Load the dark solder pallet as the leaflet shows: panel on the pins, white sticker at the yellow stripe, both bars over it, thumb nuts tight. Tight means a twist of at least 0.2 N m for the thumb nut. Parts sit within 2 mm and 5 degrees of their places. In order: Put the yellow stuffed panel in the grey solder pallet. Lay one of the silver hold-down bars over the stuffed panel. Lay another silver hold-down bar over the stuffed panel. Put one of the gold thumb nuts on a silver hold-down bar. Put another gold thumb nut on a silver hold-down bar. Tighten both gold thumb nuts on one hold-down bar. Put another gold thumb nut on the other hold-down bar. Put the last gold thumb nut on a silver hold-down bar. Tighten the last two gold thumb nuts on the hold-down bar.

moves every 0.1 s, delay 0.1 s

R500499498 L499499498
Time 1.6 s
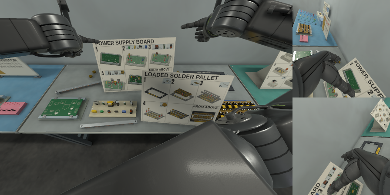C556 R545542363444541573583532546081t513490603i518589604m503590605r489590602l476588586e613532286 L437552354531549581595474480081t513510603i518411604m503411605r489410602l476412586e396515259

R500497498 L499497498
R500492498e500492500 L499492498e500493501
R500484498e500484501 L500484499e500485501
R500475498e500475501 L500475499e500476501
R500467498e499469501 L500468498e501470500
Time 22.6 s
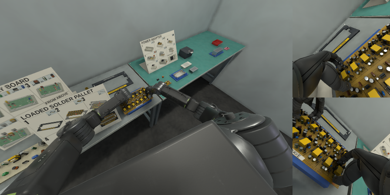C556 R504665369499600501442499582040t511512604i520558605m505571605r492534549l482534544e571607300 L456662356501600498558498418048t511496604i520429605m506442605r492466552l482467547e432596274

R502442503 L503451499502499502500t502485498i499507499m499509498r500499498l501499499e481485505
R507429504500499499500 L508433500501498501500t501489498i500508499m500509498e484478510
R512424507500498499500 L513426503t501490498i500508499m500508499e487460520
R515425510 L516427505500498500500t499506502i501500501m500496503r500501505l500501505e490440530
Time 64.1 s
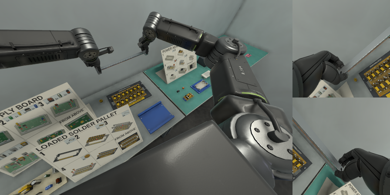C556 R498584393519597516443498582012t514527604i521552605m506552605r491536547l482535543e568550328 L437584350498600502557503418012t512473604i518449605m505449605r491464547l482465543e405522270

B522473493
B517479495
B513485496
B508491497
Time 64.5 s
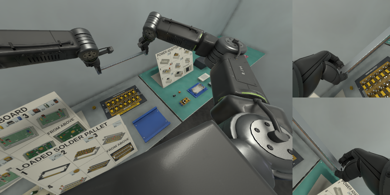C556 R498584393519597516443498582012t514527604i521552605m506552605r491536547l482535543e567550327 L437584350498600502557503418012t512473604i518449605m505449605r491464547l482465543e404522269

hold
Lt503473488i499515494m499515492
hold
hold
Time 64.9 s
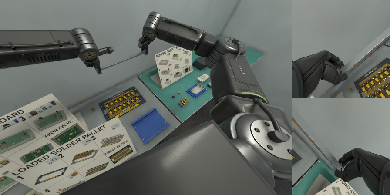C556 R498584393520597516443498582012t514527604i521552605m506552605r491536547l482535543e568550328 L437584350498600502557503418012t512473604i519449605m505449605r491464547l482465543e405522270

hold
hold
hold
hold
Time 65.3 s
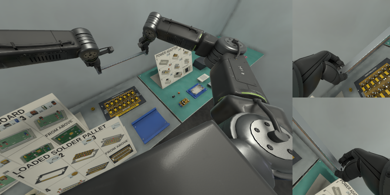C556 R498584393520597516443498582012t514527604i521552605m506552605r491536547l482535543e568550329 L437584351498600502557503418012t512473604i520449605m504449605r491464547l482465543e405522271

hold
R492510505 L491510505
R484524511 L484524511
R478543508 L478543509
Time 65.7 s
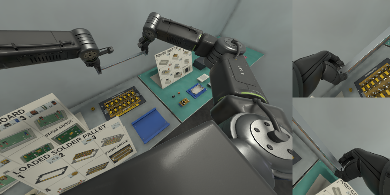C556 R497585394519597516443498582012t514527604i521552605m506552605r491536547l482535543e568550329 L436585352498600502557503418012t512473604i520449605m504449605r491464547l482465543e405523272

R476556501 L476557501e490532504
R477565491 L476565492e487534501
R479568485 L478569486e488534500
R480569482 L479569483e488537499
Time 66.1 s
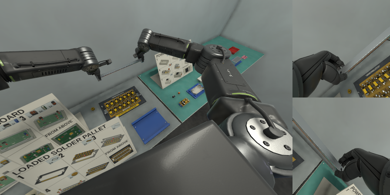C556 R492600395520597516444498582012t514527604i521552605m506552605r491536547l482535543e562557330 L431599353498600501557502418012t512473604i520449605m504449605r491464547l482465543e403531272

R480570482 L479570483e490538499
R479571483500501500500 L479571483500501500500e490540497
R479571483 L479572484e492542498
R479571482 L479572483e492551493
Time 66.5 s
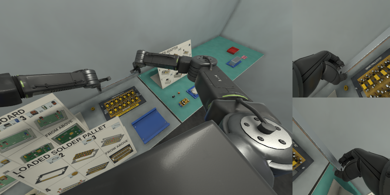C556 R484624390520597516444498583012t514527604i521552605m506552605r491536547l482535543e556567330 L423623348498600502557502418012t512473604i520449605m504449605r491464547l482465543e400542273

R480570482 L479571483
R481566483501500500500 L480567483
R483560484 L482561485501500500500
R488544488 L487544489
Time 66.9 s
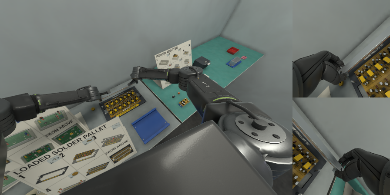C556 R478646386520597516444498583012t514527604i521552605m506552605r491536547l482535543e548578327 L417645344498600501556502417012t512473604i520449605m504449605r491464547l482465543e398557270

R493527492 L492527493
L497512496
hold
hold
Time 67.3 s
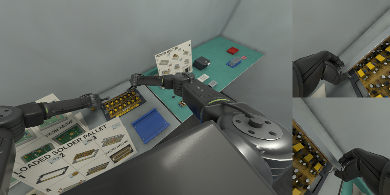C556 R476655384520597516444498583012t514527604i521552605m506552605r491536547l482535543e543584324 L414655342498600502556502417012t512473604i520449605m504449605r491464547l482465543e398565269

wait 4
L501498499
hold
hold
R501502497500501500500 L501502499500500499500
R502505496499501500500 L501505499499501499500
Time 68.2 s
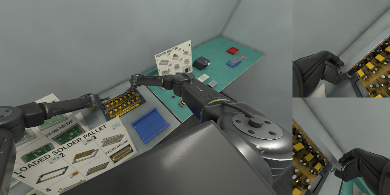C556 R476655384520597516444498583012t514527604i521552605m506552605r491536547l482535543e542584324 L414655342498600502556503417012t512473604i520449605m503449605r491464547l482465543e398566269

R502507496 L502506499i497515493
R502506497 L502506499
R501508498 L501508499e505505504
R501509498e493503499 L500510499e505506505
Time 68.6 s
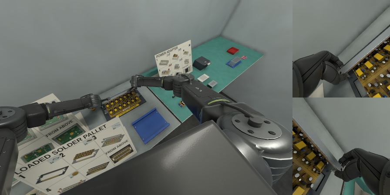C556 R476657383520597515445499583012t514527604i521552605m506552605r491536547l482535543e542585324 L415656342499600501555501417012t511474604i518449605m503449605r491464547l482465543e398567269

R500508499 L500508499
R500504499
hold
hold
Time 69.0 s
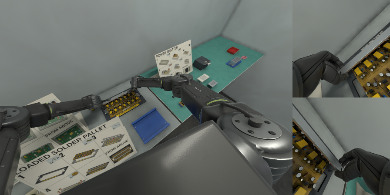C556 R476659383520597515445499583012t514527604i520552605m506552605r491536547l482535543e541585323 L415659342499600501555501417012t511474604i517449605m503449605r491464547l482465543e399567270

hold
R501504499 L501505499
R501510499 L500510499
R501515499 L500515499
R501516499 L500517498
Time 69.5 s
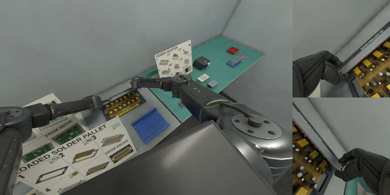C556 R476661383520597515445499583012t514527604i521552605m506552605r491536547l482535543e540586323 L415661342499600501555501417012t511474604i517449605m503449605r491464547l482465543e400568270

R500516498 L500516498e506519498
R500514498 L500513498e505518498
Rt505528487m498487494 L500509498e503514497
R501504498
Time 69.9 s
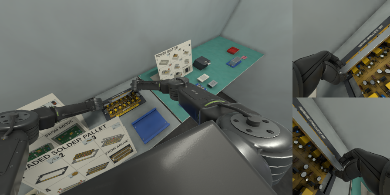C556 R476666383520597515445499583012t514527604i521552605m506552605r491536547l482535543e538588321 L415666342499600501555501417012t511474604i517449605m503449605r491464547l482465543e401573269

hold
hold
hold
Rt502515495i498492498m501493498 L501499499t502486496i500508498m501508497
Rt500499500i500499500m500499500 Lt500499500i500501500m500501500
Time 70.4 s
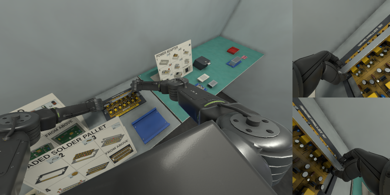C556 R476667383520597515445499583012t514527604i520552605m504552605r491536547l482535543e537589321 L415666342499600501555501417012t511474604i517449605m503449605r491464547l482465543e402575269

Ri500501500m500501500 Lt500501500i500499500m500499500
Rt500499500i500501500m499501500 Lt500501500i499499500m499499500
Rt500499500i500502500m500502500 Lt500501499i499498499m500498499
Rt500498500i500502500m500502500 Lt500502499i499498499m500498499
Rt500491500i500509500m500509500r500500502l500499503 Lt501508500i501490500m500491500r500500502l500501502
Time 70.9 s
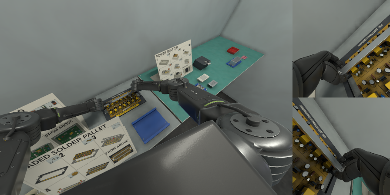C556 R476667383520597515445499583017t514525604i520554606m504554605r491536547l482535543e537589321 L415666342499600501555501417017t511476604i517447605m503447606r491464547l482465543e402575269

Ri500507500m501507500r500499503 Lm501492500r500501503l501502503
Rt499494500r500497504l500499505 Li502495500m502494500r500502506l501502504
Rr500499505 Lt501502500i502499500l500501503
Lr500500503l500500502
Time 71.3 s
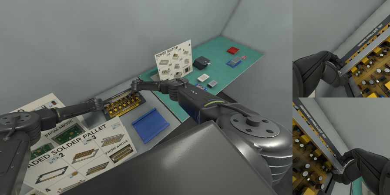C556 R476667383520597515445499583033t513517604i520562606m504562606r491534550l481534546e537589321 L415666342499600501555501417033t512483604i518438605m504438605r491466551l482467546e402575269

Rr500501503l500500501 Lr500500502
Rr500500502l501500501 Lr500500502l501500501
Ll500500501
Ll500500501
Rl500500501 Ll500500502
hold
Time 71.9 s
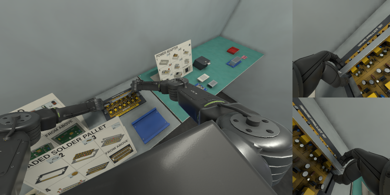C556 R476667383520597515445499583034t513516604i520562606m505562606r492534555l482534549e537589321 L415666342499600501555501417033t512484604i520438605m505438605r491466555l482467550e402575269

Rl500499501
Rm501500500
R500491499 L500491499
R500475499 L500476499
R501457499500499501500 L500458498501503501500
R501442497500498504500e529473515 L501444497502507501500e477463492
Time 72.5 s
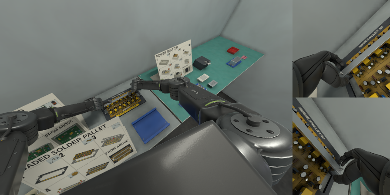C556 R476665383520597515445499583034t513516604i520562606m506562606r492534555l482533550e538588322 L415664342499600501555501417033t512484604i520438605m505438605r491466555l482467550e401573269

R502436490500496506500e536471515 L500437490503511502500e472457485
R501435480500495508500e540472512 L499436481504514502500e469455476
R501438469499494508500t500501500 L499438470504515502500t500498500i500501500m500501500e464458466
R500440461499494508500 L498441463504515501500t501491499i500504500m500504499r500500499l500500499e465461460
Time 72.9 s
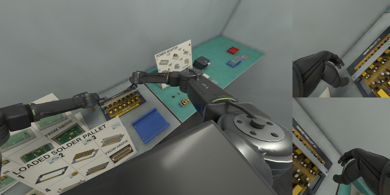C556 R476647381515598516443495582033t513516604i520562606m506562606r492534555l482533550e549580326 L415647340497600504548505412033t512484604i520438605m505438605r491466555l482467550e392562264

R500442457498494508500 L498442458503515501500t501497500i500501500m500501500r501500500e467463455
R500442455498495508500e522484501 L497443457503515501500t500502500i500499500m500499500r500500501e470465451
R500443455498495509500e528482500 L498444456504514501500r500500501l501500500e472467448
R500444455498494509500 L498445456504514501500e476474442
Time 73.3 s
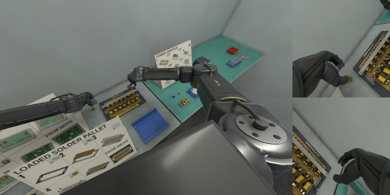C556 R476628368504599516438490578033t513517604i520562606m506562606r492534555l482533550e561574327 L414627328497599510531510406029t513481604i520439605m505439605r492466555l482467549e382550251

R501444456498494509500 L498444456504515500500e478482434
R500444456498494508500 L498444456504515500500
R500447458498495507500 L498447459504514500500
R500452462498495507500 L498452463503513500500
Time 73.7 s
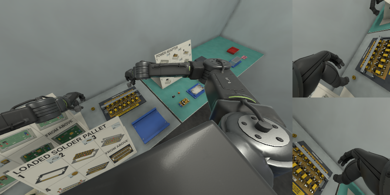C556 R475610355494599515435485574033t513517604i520562606m506562606r492534555l482533550e568568327 L413610315498599515516515403032t512483604i520438605m505438605r492466556l482467550e374543232

R500463470 L499464472502510500500
R501478482499497503500 L500478483
R501489491
L501496497
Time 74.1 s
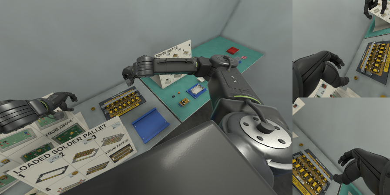C556 R475599346489598513433482572033t513517604i520562606m506562606r492534555l482533550e572564327 L412599307499598518507518402032t512483604i520438605m505438605r492466556l482467550e372541217

hold
hold
hold
hold
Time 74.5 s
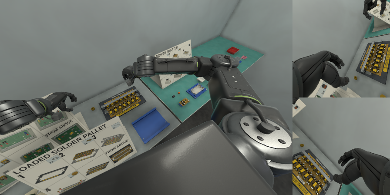C556 R475599346488598513432483572033t513517604i520562606m506562606r492534555l482533550e572564327 L412598306499598517506517402032t512483604i520438605m505438605r492466556l482467550e372541215

hold
B500503501
B499508503
B498515505
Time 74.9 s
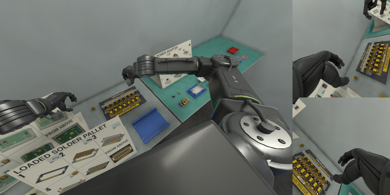C556 R475599346488598513432483572033t513517604i520562606m506562606r492534555l482533550e572564326 L412598306499599517506517402032t512483604i520438605m505438605r492466556l482467550e372541215

B498521507
B497527509
B497532511
B496538513
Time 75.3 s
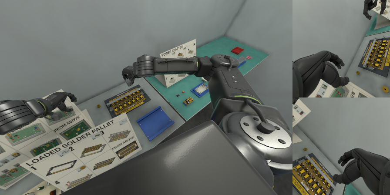C556 R474599346488598513432483572033t513517604i520562606m506562606r492534555l482533550e571564326 L412598306499599517506517402032t512483604i520438605m505438605r492466556l482467550e372541215

B495543515
B494548517
B494552518
B494557520
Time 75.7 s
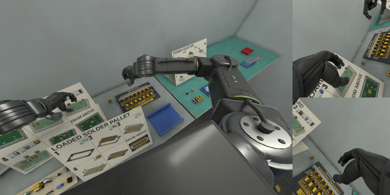C556 R475599345488598513432483572033t513517604i520562606m506562606r492534555l482533550e574564327 L412598306499599517506517402032t512483604i520438605m505438605r492466556l482467550e374541217

B493561521
B492564522
B492566523
R500499498 B492569524
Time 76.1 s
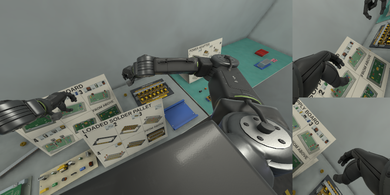C556 R475599346488599513432483572033t513517604i520562606m506562606r492534555l482533550e576564327 L412598306499599517506517402032t512483604i520438605m505438605r492466556l482467550e375541217

B491571524
B491572525
B491573525
B491573525
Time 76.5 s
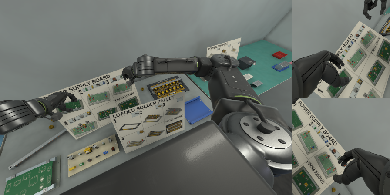C556 R475599346488598513432483572033t513517604i520562606m506562606r492534555l482533550e576564328 L412598306499598517506517402032t512483604i520438605m505438605r492466556l482467550e376541218

B491573525
B491572525
B492570525
B492568524
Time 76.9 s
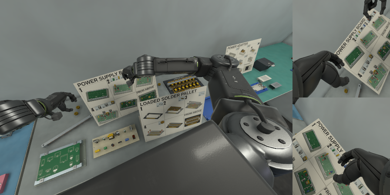C556 R475599346488598513432483572033t513517604i520562606m506562606r492534555l482533550e572564327 L412598306499598517506517402032t512483604i520438605m505438605r492466556l482467550e372541215

B492566523
B492563522
B493560521
B494556519
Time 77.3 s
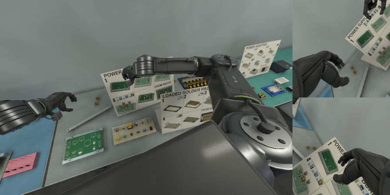C556 R475599346489599513432483572033t513517604i520562606m506562606r492534555l482533550e572564327 L412599306499598517506517402032t512483604i520438605m505438605r492466556l482467550e373541215

B494552517
B495547516
L503499500 B495542515
B496536513
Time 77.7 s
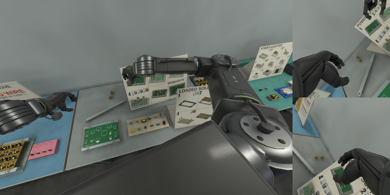C556 R475599346489598513432483572033t513517604i520562606m506562606r492534555l482533550e575564328 L412599307499598517506517402032t512483604i520438605m505438605r492466556l482467550e375541217

B496531511
B497525508
B498519506
B499513504
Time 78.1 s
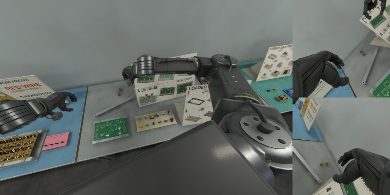C556 R475599346489598513432483572033t513517604i520562606m506562606r492534555l482533550e574564327 L412599307499598517506517402032t512483604i520438605m505438605r492466556l482467550e374541217

B500507503
hold
hold
hold
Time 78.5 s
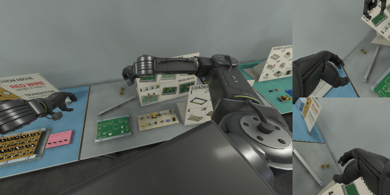C556 R475599346489599513432483572033t513517604i520562606m506562606r492534555l482533550e573564327 L412599307499598517506517402032t512483604i520438605m505438605r492466556l482467550e373541216

hold
hold
hold
hold
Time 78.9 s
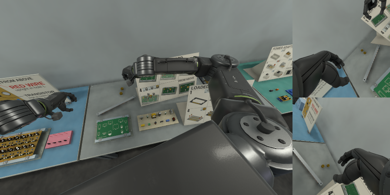C556 R475599346488598513432483572033t513517604i520562606m506562606r492534555l482533550e572564327 L412598307499598517506517402032t512483604i520438605m505438605r492466556l482467550e372541215

hold
R501502500 L501502501501499500500
R499512506501502497500 L497513507505496501500
R497526512502504494500 L494528514510492501500
R495543518503506491500 L493546519513488502500
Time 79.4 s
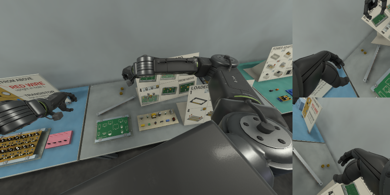C556 R474600346489599513432483572033t513517604i520562606m506562606r492534555l482533550e571564327 L412599307499598518507518402032t512483604i520438605m505438605r492466556l482467550e372541216

R494555520504507489500 L495560521513485502500
R494562519504508487500e469524502 L497568521508484501500e506539545
R495565519504508487500e466524501 L499571521503483500500e511538551
R495566518504508487500e464524499 L499571521498483499500e515535553
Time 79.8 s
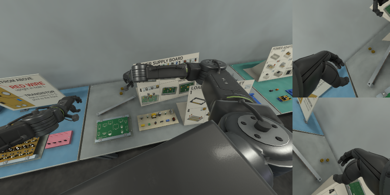C556 R473614352501599516436488576033t513517604i520562606m506562606r492534555l482533550e564570328 L409615314494596529520530407032t512483604i520438605m505438605r492466556l482467550e373551225

R495566518504508487500e462526497 L499570521493483498500e519534552
R495566518504508487500e459527494 L498565520489484496500e521529550
R495566518504508487500e457527492 L498560520485485494500
R495562517503508487500 L497554518482486492500
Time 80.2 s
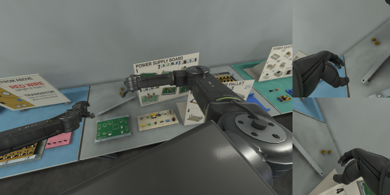C556 R472635358516597519441494581033t513517604i520562606m506562606r492534555l482533550e553578327 L408637320491597522537524410032t512483604i520438605m505438605r492466556l482467550e377561240

R496556515503507488500 L497547516482488491500
R497541510502505491500 L498533512486492493500
R499524506 L500519507492495495500
hold
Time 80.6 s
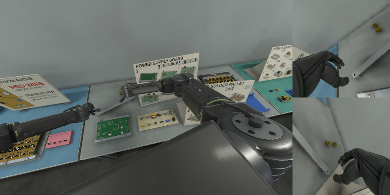C556 R471653363530593519447500585033t513517604i520562606m506562606r492534555l482533550e541585324 L407653325498600504550504413032t512483604i520438605m505438605r492466556l482467550e384566252

R501503500 L501502500
hold
hold
hold
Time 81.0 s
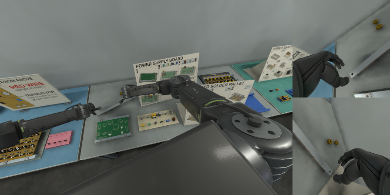C556 R471656364532593520448500586033t513517604i520562606m506562606r492534555l482533550e539586323 L407655326500600500552500414032t512483604i520438605m505438605r492466556l482467550e385567254

hold
L501499499
R501499500
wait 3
R502512500 L504512501
R503524501 L507523503
